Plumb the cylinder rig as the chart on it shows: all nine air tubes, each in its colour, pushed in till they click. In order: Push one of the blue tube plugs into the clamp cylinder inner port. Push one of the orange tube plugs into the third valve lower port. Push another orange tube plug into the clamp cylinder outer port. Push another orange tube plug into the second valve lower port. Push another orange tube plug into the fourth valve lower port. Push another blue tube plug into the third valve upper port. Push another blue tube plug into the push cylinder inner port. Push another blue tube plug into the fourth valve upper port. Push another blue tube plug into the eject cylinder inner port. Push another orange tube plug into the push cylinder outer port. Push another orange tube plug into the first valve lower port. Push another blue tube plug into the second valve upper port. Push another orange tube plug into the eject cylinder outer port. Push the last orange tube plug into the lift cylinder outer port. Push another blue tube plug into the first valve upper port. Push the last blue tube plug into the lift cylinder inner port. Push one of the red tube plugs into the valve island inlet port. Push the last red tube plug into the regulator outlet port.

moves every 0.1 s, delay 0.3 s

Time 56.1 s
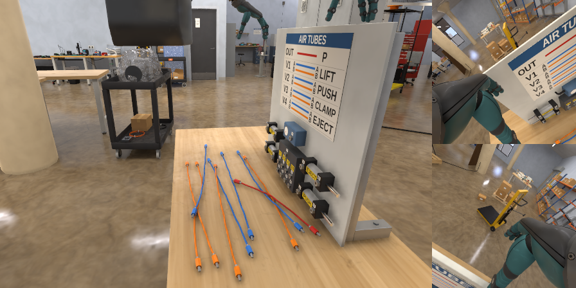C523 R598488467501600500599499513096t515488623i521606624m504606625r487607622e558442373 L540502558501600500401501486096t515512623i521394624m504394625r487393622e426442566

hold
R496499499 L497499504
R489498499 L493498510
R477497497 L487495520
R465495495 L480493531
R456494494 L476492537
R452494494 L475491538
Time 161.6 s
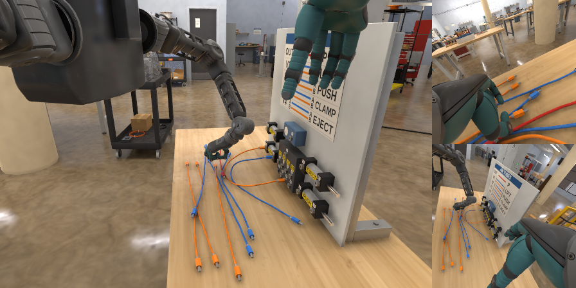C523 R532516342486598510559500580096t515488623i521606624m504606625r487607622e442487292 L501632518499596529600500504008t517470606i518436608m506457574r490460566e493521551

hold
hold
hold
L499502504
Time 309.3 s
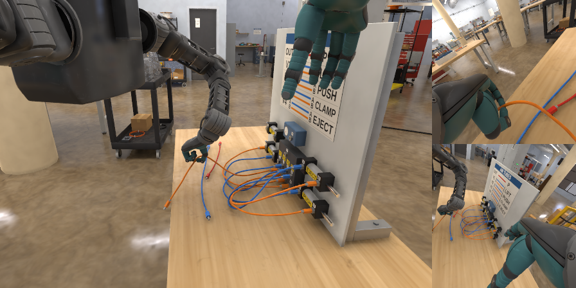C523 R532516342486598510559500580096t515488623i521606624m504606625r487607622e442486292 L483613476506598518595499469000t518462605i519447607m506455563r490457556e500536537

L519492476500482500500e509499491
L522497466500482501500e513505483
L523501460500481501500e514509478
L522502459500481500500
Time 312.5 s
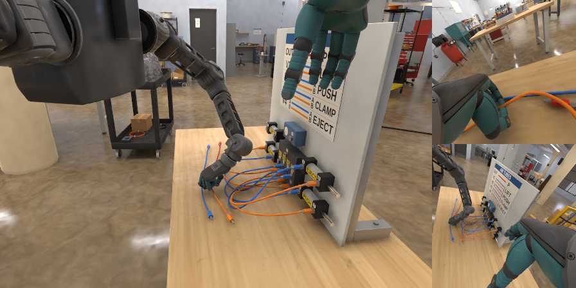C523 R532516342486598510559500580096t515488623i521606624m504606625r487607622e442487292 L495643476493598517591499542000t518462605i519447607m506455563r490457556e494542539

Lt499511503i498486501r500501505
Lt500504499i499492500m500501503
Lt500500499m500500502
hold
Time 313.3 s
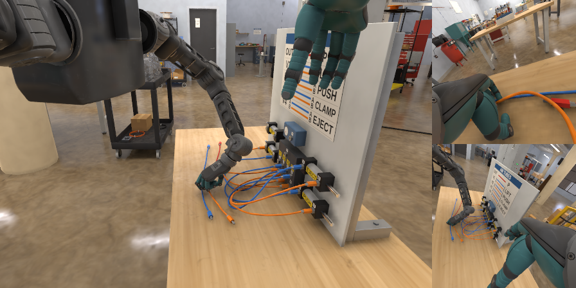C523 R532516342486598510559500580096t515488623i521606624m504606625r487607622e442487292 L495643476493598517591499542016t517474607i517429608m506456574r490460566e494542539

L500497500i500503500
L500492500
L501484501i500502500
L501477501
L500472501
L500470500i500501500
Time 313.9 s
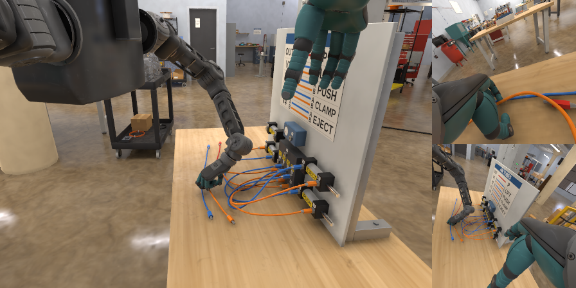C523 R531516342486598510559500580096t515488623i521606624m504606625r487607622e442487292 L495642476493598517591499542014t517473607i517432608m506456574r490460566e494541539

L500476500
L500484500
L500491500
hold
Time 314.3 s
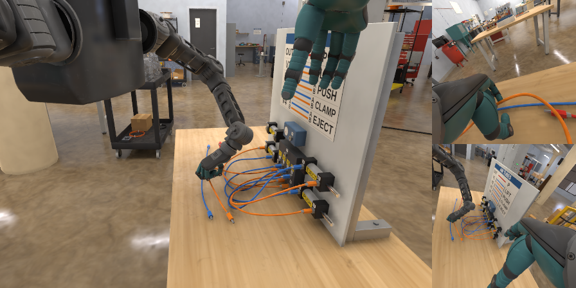C523 R531516342486598510559500580096t515488623i521606624m504606625r487607622e442487292 L495630476493598517591499542013t517473607i517433608m506456574r490460566e493536544

hold
hold
hold
hold
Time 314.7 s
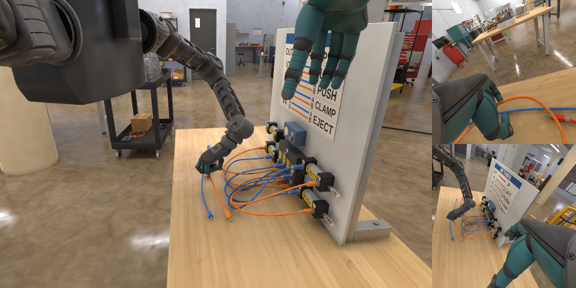C523 R532516342486598510559500580096t515488623i521606624m504606625r487607622e442487292 L495626476493598517591499542013t517473607i517433608m506456574r490460566e493534546

L499501500t499511501i499488500
L498502500t498516510i498479514
L497504499t497519514i498484513
L496505499t498512511
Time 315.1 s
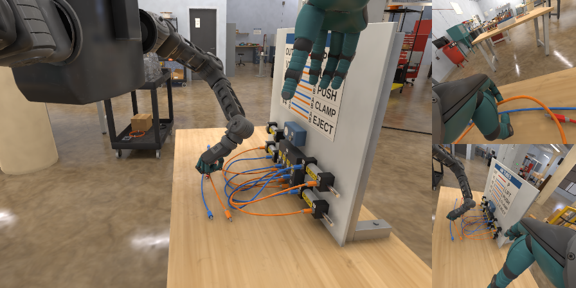C523 R532516342486598510559500580096t515488623i521606624m504606625r487607622e442487292 L495626476493598517591499542014t517474607i517433608m506456574r490460566e493534545

L495506499i500498502
L495506500t499500501
L495506500t501500500
L494507500
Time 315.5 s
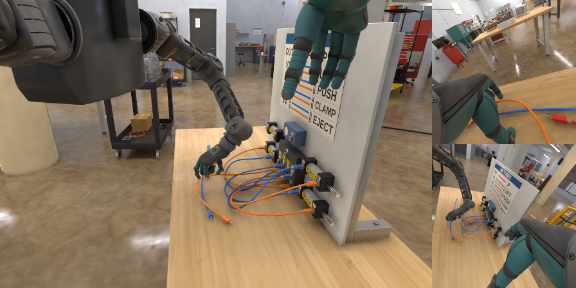C523 R532516342486598510559500580096t515488623i521606624m504606625r487607622e442487292 L493627476493598517591499542044t514494621i515414621m506456574r490460566e493535545

L494507500
L495506499
L496506499
L496505499
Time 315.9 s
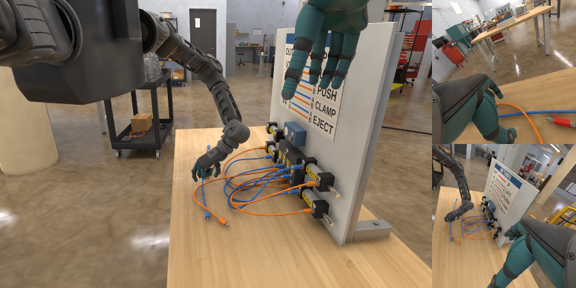C523 R532516342486598510559500580096t515488623i521606624m504606625r487607622e442487292 L491630476493598517591499542045t515494621i515412622m506456574r490460566e492536545

L496504500
Lt499500500
L499501500
hold
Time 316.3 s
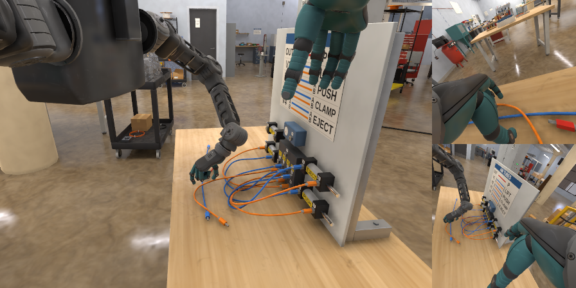C523 R532516342486598510559500580096t515488623i521606624m504606625r487607622e442487292 L489633476493598517591499542045t515494621i515412622m506456574r490460566e492537544

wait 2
L503497498499495501500t501494495i501511487
L506494495499488503500t502488486i501512486
L510490492498479505500t501489486i501510488
L513486489496472506500t501492491i501508496e494488512
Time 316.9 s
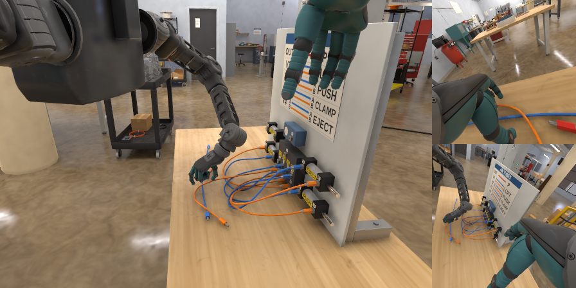C523 R532516342486598510559500580096t515488623i521606624m504606625r487607622e442487292 L489633476493598517591499542045t514494621i515412622m506456574r490460566e492538544

L516484488495467506500t501493497i502512499
L517483488494465506500t502489499i501505500
L516482487493464506500t501491500i500505500
L516482487492464505500t499502499i500502499m500500499
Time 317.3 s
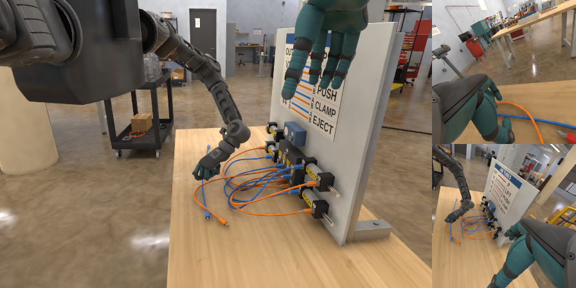C523 R531516342486598510559500580096t515488623i521606624m504606625r487607622e442487292 L492629472483598510575506566025t516481607i516427608m506456574r490460566e490535547

L515484486492464504500t500497498i502510496m500500497r500500498
L513486486493464502500t500501500i500502500m499500500r500500501
L509490486495464501500t501498501m500500501r500500501
L506494485496464501500t500499501r500500501
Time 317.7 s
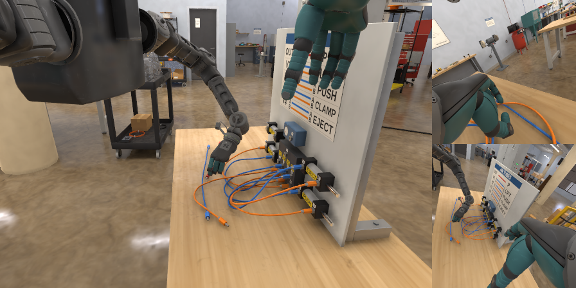C523 R532516342486598510559500580096t515488623i521606624m504606625r487607622e442486292 L499621465475596489530519593012t517472606i517435607m506456574r490460566e484529554

L502497486498468500500t500493498i501506498m500500499r500500498
L500499487499474500500t500498500i500499500m500500501r500500499
L501499487499475500500m500500501r500500501
L501499485499471500500t500502501r500500501
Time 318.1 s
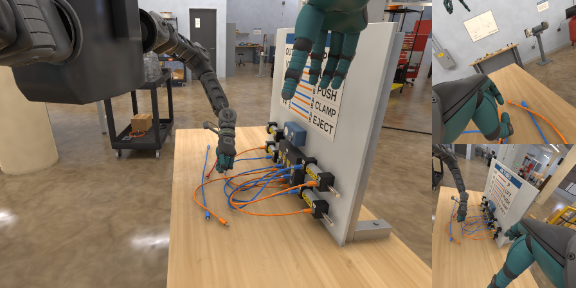C523 R532516342486598510559500580096t515488623i521606624m504606625r487607622e442486292 L504617458484594470478527594010t517472606i518437607m506457574r490460566e477524560

L501500485500467500500
L500502485500464501500
L500502484500463501500
L499504483500463502500
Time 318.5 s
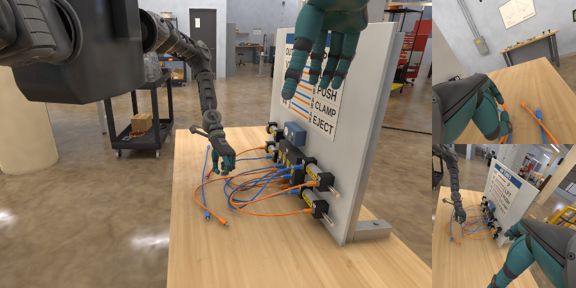C523 R532516342486598510559500580096t515488623i521606624m504606625r487607622e442486292 L505616452498593464442528576008t517469606i518436607m506457574r490460566e480523559

L497507483501464504500
L496511483501464507500e502549461
L495514482500464509500
L494516482499464509500
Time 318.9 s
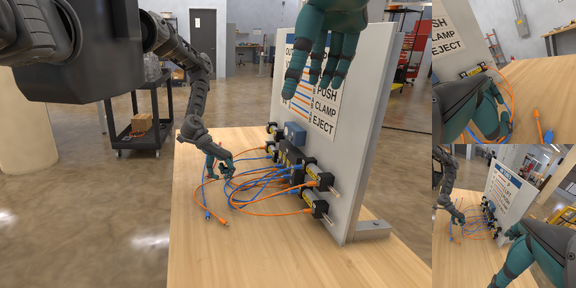C523 R532516342486598510559500580096t515488623i521606624m504606625r487607622e442486292 L506617446514593467410526535008t517470606i518436607m506457574r490460566e482537551

L493517482498464509500
L494517483497466508500e484537455
L495518484496468507500e484529459
L497520489497475506500
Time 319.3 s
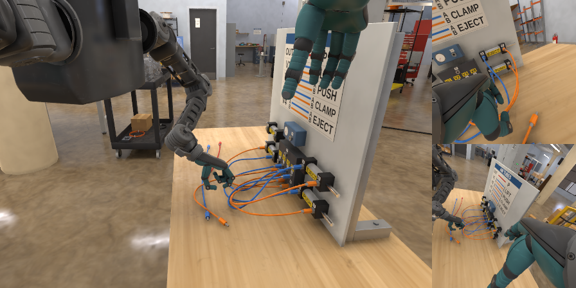C523 R532516342486599510559500580096t515488623i521606624m504606625r487607622e442486292 L504623439518595476402515484008t517470606i518436607m506457574r490460566e481557534

L497522493498484504500
L499519497499492501500
L500514499
L501508500
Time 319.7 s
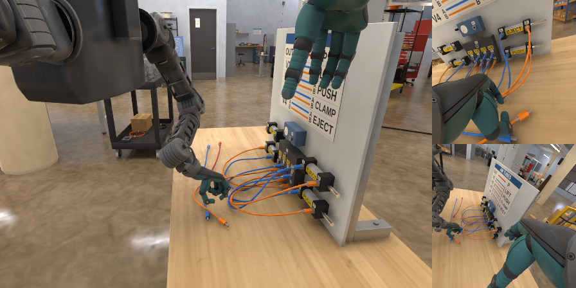C523 R532516342486599510559500580096t515488623i521606624m504606625r487607622e442486292 L502631432518596479419502442008t517470606i518436607m506457574r490460566e474570518

hold
hold
hold
L503502496500499500500
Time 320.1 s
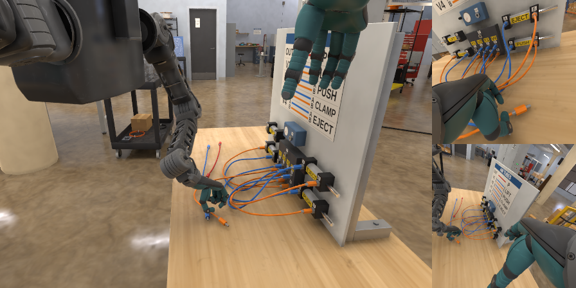C523 R532516342486598510559500580096t515488623i521606624m504606625r487607622e442486292 L502637432519596479423501436008t517470606i518436607m506457574r490460566e471572514

L505506492500498500500
L508509489500498500500
L508512489500498500500
L506513492500498500500
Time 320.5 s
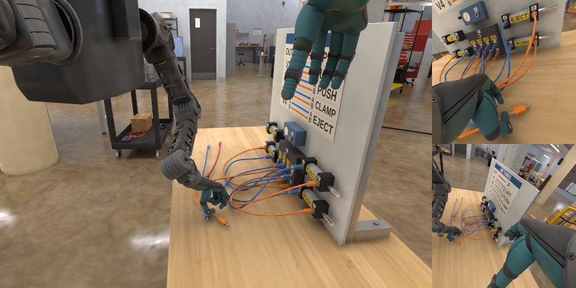C523 R532516342486598510559500580096t515488623i521606624m504606625r487607622e442486292 L502638431519596479424501435008t517470606i518436607m506457574r490460566e471572513

L502512497e502501493
L500509500
L500506500
hold
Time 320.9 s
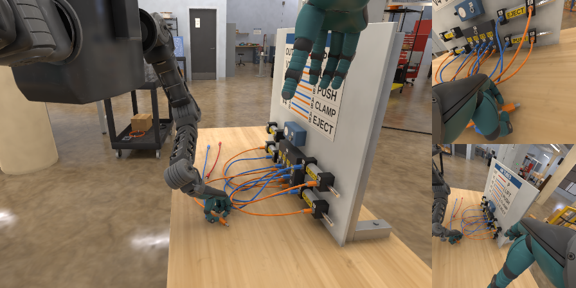C523 R532516342486599510559500580096t515488623i521606624m504606625r487607622e442486292 L505643427519596480426501433008t517470606i518436607m506457574r490460566e471574507

hold
hold
Lt500495500i500504500
hold
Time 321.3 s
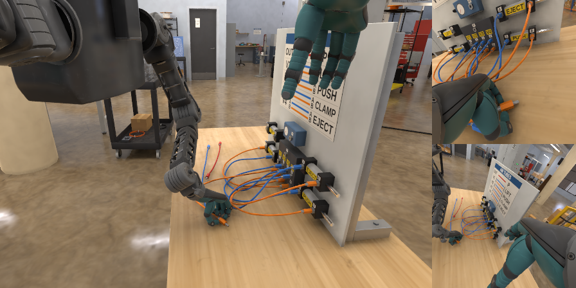C523 R532516342486598510559500580096t515488623i521606624m504606625r487607622e442486292 L505645427520596480426501433008t517470606i518436607m506457574r490460566e471574506

Li500504500
Li500504500
Lt501495497i501507497m500500498r500500499
Lt502487492i503514492m500500497r500500497
Lt503480487i504519487m500500497
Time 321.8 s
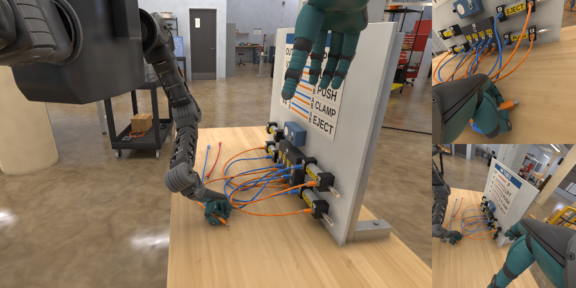C523 R532516342486598510559500580096t515488623i521606624m504606625r487607622e442486292 L505645427519596480426501433003t517466606i518439608m506457574r490460566e471574506

Lt503482488m500500497r500500497
Lt502480487i503520487m500500497r500500497
Lt502480488m500500497r500500497
Lm500500497r500500497
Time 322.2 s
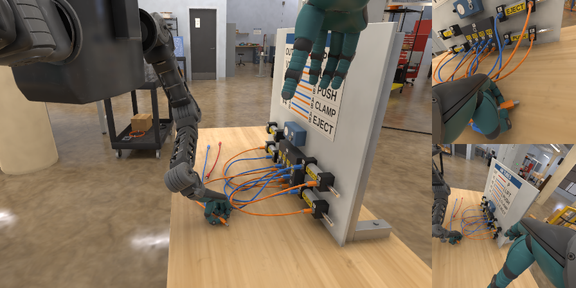C523 R532516342486598510559500580096t515488623i521606624m504606625r487607622e442486292 L505645427519596480426501433000t518464605i520441607m506457572r490460564e471574506

Lm500500497r500499497
L500499500
L500495500m500500497r500499498
L501488502
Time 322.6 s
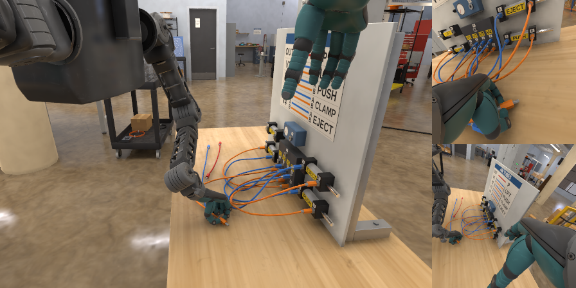C523 R532516342486598510559500580096t515488623i521606624m504606625r487607622e442486292 L505645427519596480426501433000t518464606i519441607m506456568r490460560e471574506

L502479507500499501500
L504473514499497501500m500499499r500499499
L506469524499494501500e505491525
L509466533499492502500e505487531
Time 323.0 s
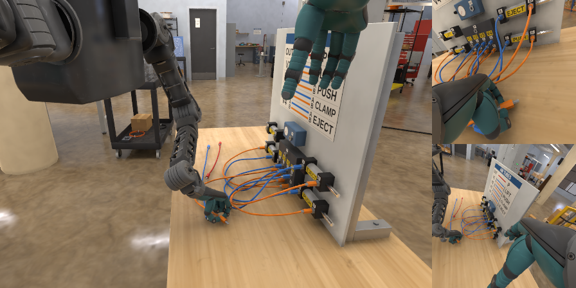C523 R531516342486598510559500580096t515488623i521606624m504606625r487607622e442486292 L505643427520596480426501433000t518464606i519442607m506456564r490459557e472574507

L511465539498491503500e503485535
L510466541498491503500e501483537
L510466541498491502500e501480536
L511467541498491502500e500477535
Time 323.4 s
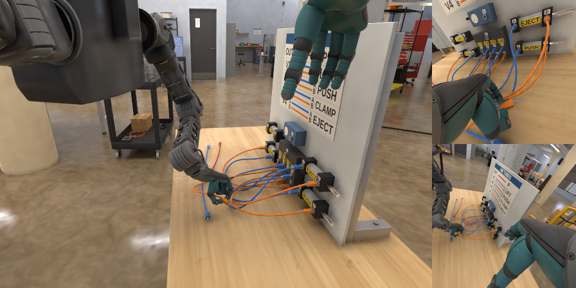C523 R531516342486598510559500580096t515488623i521606624m504606625r487607622e442486292 L508629437519596480431498427000t518464606i519442607m506456563r490458556e473570517

L511470543498490502500e498475536
L511474545497490502500e497472536
L512480548497489503500e496467537
L513486550497489503500e495461537
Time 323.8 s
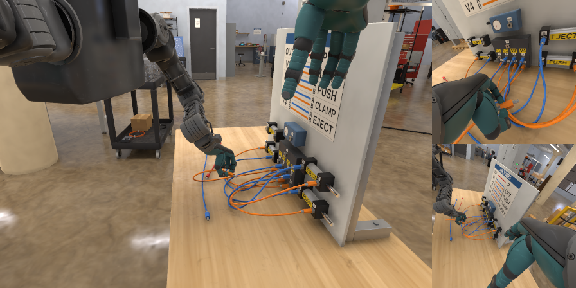C523 R532516342486598510559500580096t515488623i521606624m504606625r487607622e442486292 L512615455518596478442493419000t518464606i519442607m506456563r490458556e473561533

L514490551497489502500e494456536
L513492552497488502500e495451533
L513492552497488502500e497444531
L514492552496488502500
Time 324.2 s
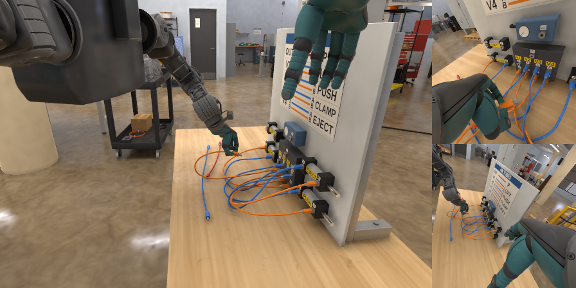C523 R532516342486598510559500580096t515488623i521606624m504606625r487607622e442487292 L517606475518596477456486411000t518464606i519442607m506456563r490458556e471547550

L513493552496488502500
L513495552496488502500
L513498550496489502500
L513501550497489501500
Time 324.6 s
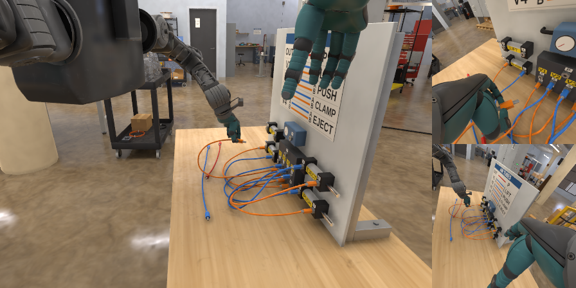C523 R532516342486598510559500580096t515488623i521606624m504606625r487607622e442486292 L523602498520595475473480406000t518464606i519442607m506456563r490458556e470523563

L512502550497489501500
L512503549496489501500
L513503549496489501500
L514504545496490500500
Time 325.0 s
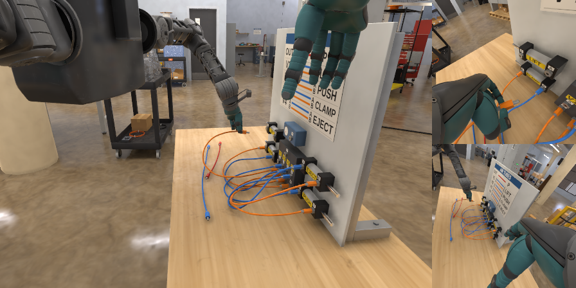C523 R532516342486598510559500580096t515488623i521606624m504606625r487607622e442487292 L529601520522594473490474404000t518464606i519442607m506456563r490458556e470498567

L517505537497492500500
L520507527498494500500
L523509514
L523509506
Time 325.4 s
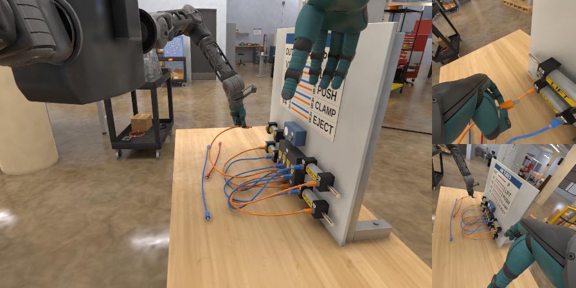C523 R532516342486598510559500580096t515488623i521606624m504606625r487607622e442486292 L535602541526592471506468405000t517464606i519442607m506456563r490458556e470487566

L517507503
L511505502
hold
L502500500
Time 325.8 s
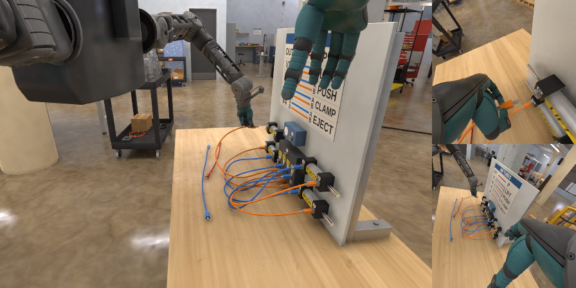C523 R532516342486598510559500580096t515488623i521606624m504606625r487607622e442486292 L544606549528591470511466407000t517464606i519442607m506456563r490458556e470495566

hold
hold
L504501499500498497500
L509503498501496495500
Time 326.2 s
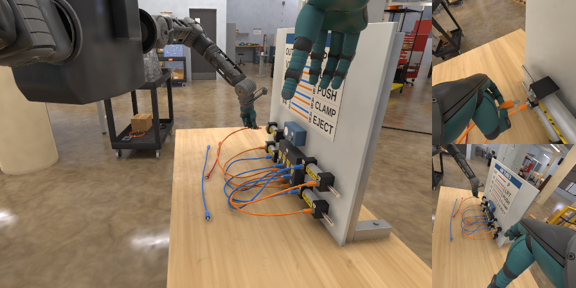C523 R532516342486598510559500580096t515488623i521606624m504606625r487607622e442486292 L547607549528591470511466406000t517464606i519442607m506456563r490458556e470499567

L510503498501495495500
L510502500501496496500
L509501501500499497500
L507500501
